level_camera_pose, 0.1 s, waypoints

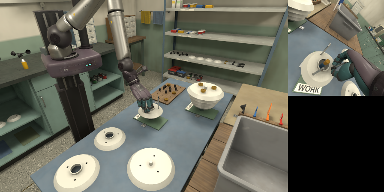R -6 477 670, 2 100 -3, 67 -3 -75, 14, tips 15 33 124, 23 61 125, 6 62 125, -10 41 58, -22 42 52. Base. Camera 577, -1 51 86, 100 3 0
R499619418502600497567497425014t500500500i500500500m500500500r500500500l500500500 B500500500

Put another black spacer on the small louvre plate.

R499604418502600498567497426018t500498500i500503500m500502500r500499506l501497506 B500501500
